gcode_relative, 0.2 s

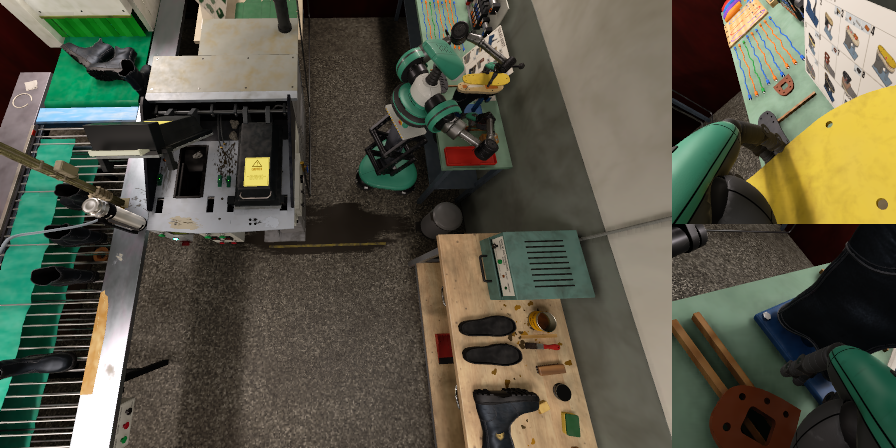R 395 -153 833, 0 0 -100, -3 100 0, 93, tips 15 -7 124, 24 101 126, 6 101 126, -10 40 66, -21 39 60. L 490 -23 1097, -1 -1 -100, -35 -94 1, 89, tips 15 7 124, 24 -98 125, 6 -96 125, -10 -43 55, -22 -42 51. Base. Camera -930 -908 2448, 11 25 -96, 93 -38 1

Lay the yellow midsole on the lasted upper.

T1 G91 G1 X0.0 Y0.0 Z0.0 A0.0 B0.0 C0.0 S93.0
T2 G91 G1 X-0.2 Y0.1 Z-11.8 A-0.1 B-0.1 C0.6 S74.7
